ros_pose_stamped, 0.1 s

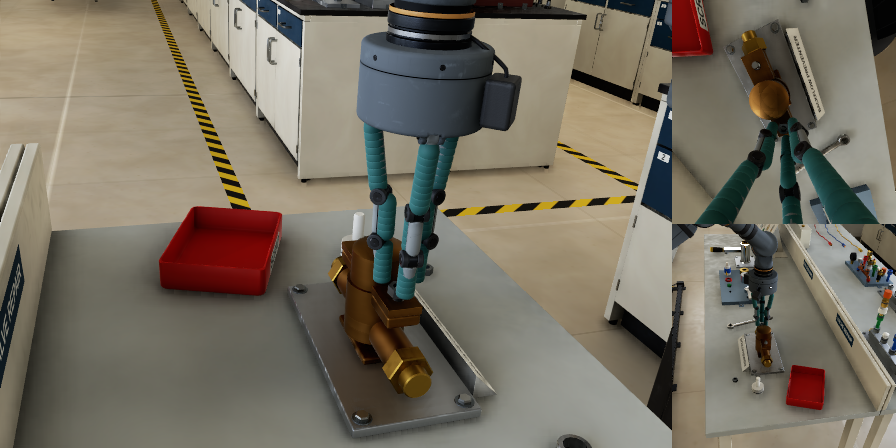R 619 174 114, 0 -1 -100, -94 -34 0, 20. Camera 837 646 396, -28 -86 -42, -96 29 6
pose: {position: {x: 0.6190, y: 0.1743, z: 0.1140}, orientation: {x: 0.820, y: -0.573, z: 0.002, w: 0.002}}
gripper: {position: 0.0198}

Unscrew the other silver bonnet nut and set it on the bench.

pose: {position: {x: 0.6193, y: 0.1740, z: 0.1137}, orientation: {x: 0.819, y: -0.574, z: 0.001, w: 0.002}}
gripper: {position: 0.0243}
